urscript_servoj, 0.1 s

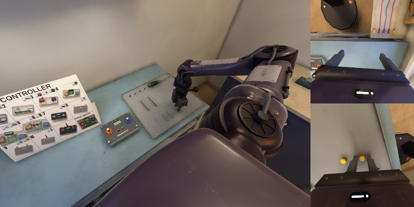R joints 99 93 -126 102 -64 -6 38, 328 -488 21, 0 0 -100, -87 50 0, 29. L joints 150 67 -140 136 -81 19 137, 337 278 232, 0 0 -100, 24 97 0, 110. Torso joints 764. Base. Head -46 52. Camera 106 -55 649, 43 -45 -78, -72 -70 0
servoj([1.7290, 1.6175, -2.1986, 1.7850, -1.1133, -0.1051, 0.6696]) # right
rq_move(188) # right
servoj([2.6179, 1.1718, -2.4373, 2.3769, -1.4139, 0.3369, 2.3919]) # left
rq_move(0) # left
set_torso([0.764])
set_base([0.000, 0.000, 0.0000])
set_head([-0.7999, 0.9000])

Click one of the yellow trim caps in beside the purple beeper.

rq_move(255) # right
